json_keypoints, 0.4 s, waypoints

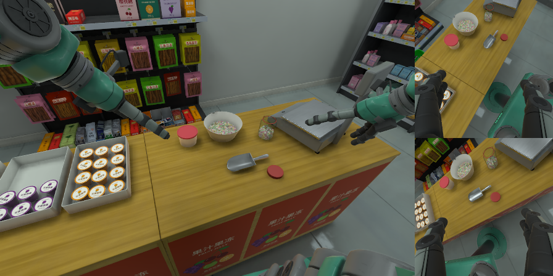R 349 -439 374, 51 17 -85, -26 -91 -34, 126, tips 0 -75 146, 12 74 147, -12 74 147. L 401 55 445, 27 -45 -85, -81 -59 5, 126, tips 0 75 145, 12 -74 147, -12 -74 147. Camera 32 -17 699, 73 -16 -66, -21 -98 0
{"right": {"points": [288.5, -459.2, 475.6, 368.1, -372.7, 398.7, 330.3, -505.0, 349.6], "thumb": [0.0, -74.9, 145.6], "index": [11.5, 73.6, 146.7], "middle": [-11.5, 73.6, 146.7]}, "left": {"points": [367.8, 108.8, 546.6, 341.9, 11.7, 448.4, 459.6, 97.9, 440.8], "thumb": [0.0, 75.1, 145.4], "index": [11.5, -74.1, 146.5], "middle": [-11.5, -74.1, 146.5]}}

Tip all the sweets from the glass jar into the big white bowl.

{"right": {"points": [422.0, -481.6, 385.6, 499.9, -398.6, 303.3, 476.0, -538.6, 269.1]}, "left": {"points": [368.0, 108.8, 546.7, 342.0, 11.7, 448.5, 459.7, 97.8, 440.8]}}
